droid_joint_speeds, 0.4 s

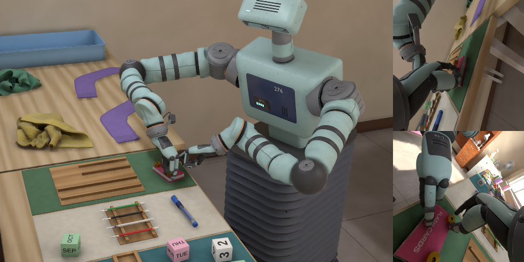R joints 78 61 -60 111 107 -64 4, 503 -80 31, 0 0 -100, 23 97 0, 12, tips 10 21 105, 13 55 106, 5 36 62. L joints 80 36 -76 128 41 -86 80, 437 -62 12, 36 -8 -93, -53 80 -27, 0, tips 28 -65 79, 24 -92 102, 5 -34 53. Torso joints 128. Base. Camera 1490 948 868, -66 -61 -44, -70 72 4

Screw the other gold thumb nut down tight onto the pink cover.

[-0.05, 0.09, 0.02, 0.07, 0.02, 0.02, -0.04, 0.88, 0.004, 0.002, -0.002, 0.000, 0.000, 0.000, 0.000, 0.000, 0.000, 0.00, 0.00, 0.00, 0.00, 0.00, 0.00, 0.00, 1.00, 0.000, 0.000, 0.000, 0.000, 0.000, 0.000, 0.000, 0.000, 0.000, 0.000, 0.000, 0.000, 0.000]
